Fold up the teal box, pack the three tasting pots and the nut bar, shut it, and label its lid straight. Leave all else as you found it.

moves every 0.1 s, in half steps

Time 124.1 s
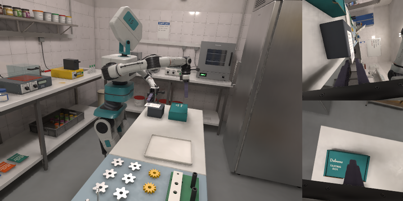C519 R570603572514599497480500402000e502539528 L498625588474514404496401487020e493599724

L495500481
hold
L500500498
hold
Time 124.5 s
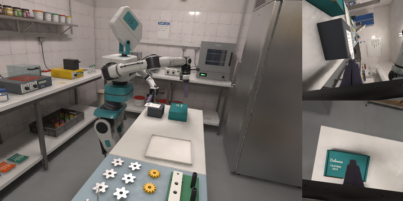C519 R570603572514599497480500402000e502539528 L498625587474514404496401487000e494600722

hold
hold
hold
L500464498
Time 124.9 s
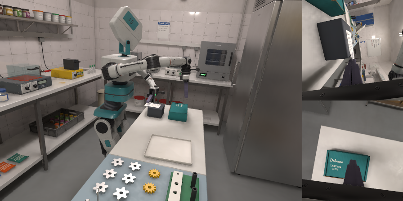C519 R570603572514599497480500402000e502539528 L498624587474514404497401486000e494600722

L508430498
L541426498
L582442497500498500500
L610468496
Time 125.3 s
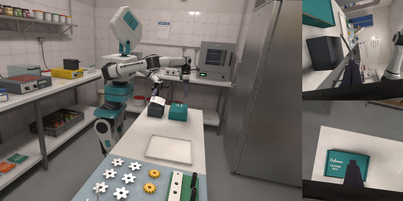C519 R570603572514599497480500402000e501539528 L510610586475514404496401486000e500593722

L624492495498496500500
L628502494
L628506494500496500500
L622518495500494500500
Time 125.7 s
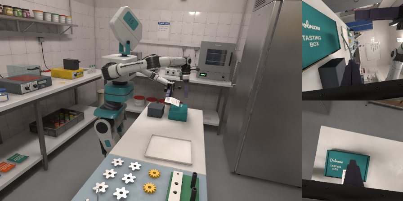C519 R570603572514599497480500402000e501539528 L538610584477514404497401487000e509595712

R500506500 L608532497
R498534500 L563546497
R496564501500502500500 L520552499
R496570501 L500548500
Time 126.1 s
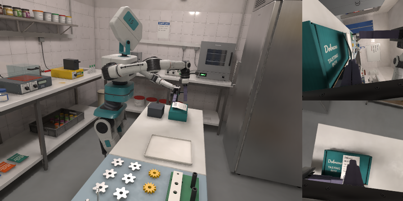C519 R569612573514599497479500402000e502542527 L549620583478513403497401487000e512600703

R498558500 L498536500
R498532500 L498520500502498500500
R500510500
hold
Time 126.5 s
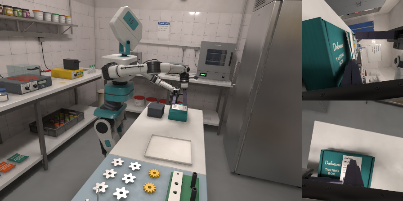C519 R569618573514599497479500402000e503545526 L549624584479514403497401486000e511601702

hold
R500528500
R500556500e504520501
R500558498
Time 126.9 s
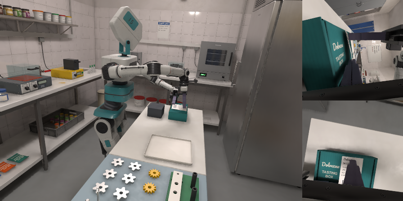C519 R569626572514599497479500402000e503548526 L549624584479514403497401486000e511601702

R500542500
R500524500 L498500500
R500526500
hold
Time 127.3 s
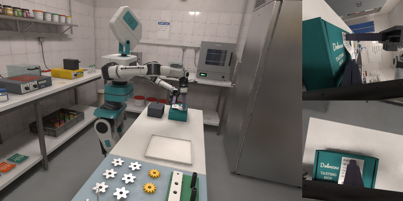C519 R569627572514599497479500402000e504549526 L549624584480514403497401486000e511601702

L498500500498502500514
hold
hold
hold
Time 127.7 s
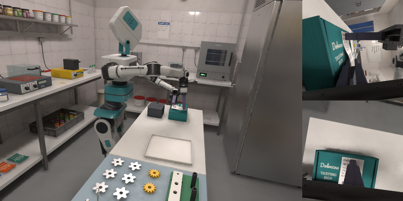C519 R569627572514599497479500402000e504549527 L548623583479514403497401487014e511602702

L503502505500500500500
L509496529
L514490548502500500486
L515484536504500501500
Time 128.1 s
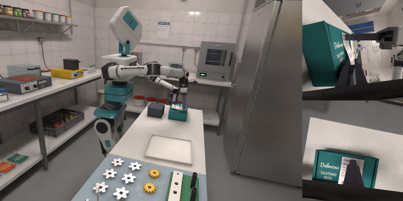C519 R569627573514599497479500402000e504549527 L550622590480515403496401486014e510600705

L510482506506500501500
R500526498500500502500 L507490494
R500520498 L506498492502500500500
R496498499 L504500472504500499500
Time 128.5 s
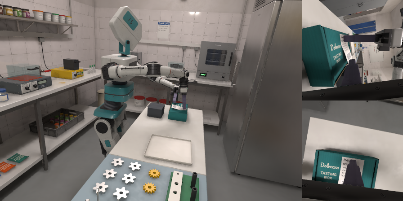C519 R569627573514599497479500402000e504549527 L551620589480518404496402483000e511597706

R487476499 L500498449506500499500
R464472505 L494506448506500499500
R445490511 L494520465
R459524508 L498540484
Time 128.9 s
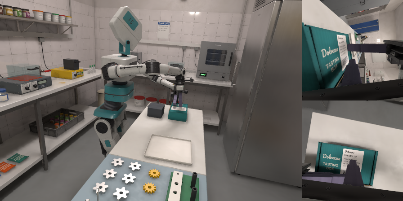C519 R561624574514599497479500402000e502546522 L550622579479521404495402479000e515598700

R484546504 L501554494
R496536501 L500538500
hold
hold
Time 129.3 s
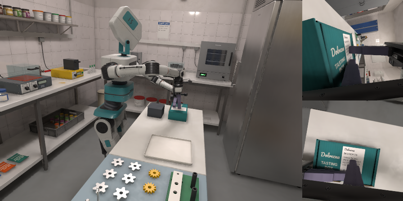C519 R560627574515599497479500402000e501547522 L550626579480519404495402481000e514601698

hold
hold
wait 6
R498518500 L500514500
R498490500 L501490504
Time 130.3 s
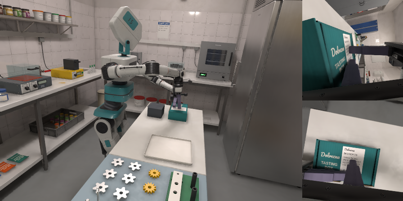C519 R560627574514599497479500402000e501547522 L550626579480520404495402481000e514601698

R498458500500500502540 L503460512504500501540
R499422494500500500540 L508432541502500501540
R494410485500500500540 L511428569500500500540
R489414472500500500540 L515432581500500500540
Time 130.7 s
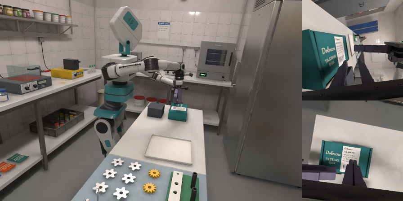C519 R559612572514599497479500402012e499541520 L552613590480521404496402480045e513594706

R483424457500500500540 L514438575500502500526
R477430446500500500537 L509462545
R476440442e463468457 L501488514
R485466463
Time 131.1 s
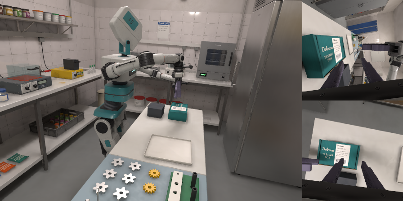C519 R554597561514599497479500402060e492533511 L554606598479521404495402479060e512589712

hold
hold
hold
hold
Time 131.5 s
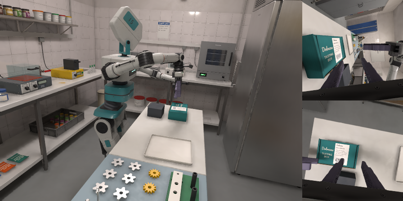C519 R554597561514599497479500402060e491532510 L554606598479521404495402480060e512589712

hold
hold
R500500500
hold
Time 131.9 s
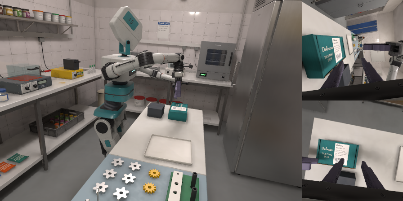C519 R554597560514599497479500402060e491532510 L554606598479521404495402480060e512589712

hold
hold
hold
hold
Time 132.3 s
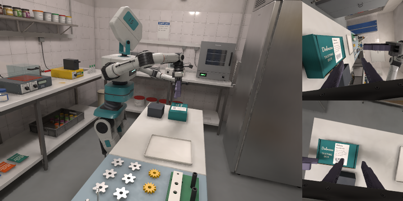C519 R554597560514599497479500402060e491532510 L554606598479521404495402480060e512589712

done
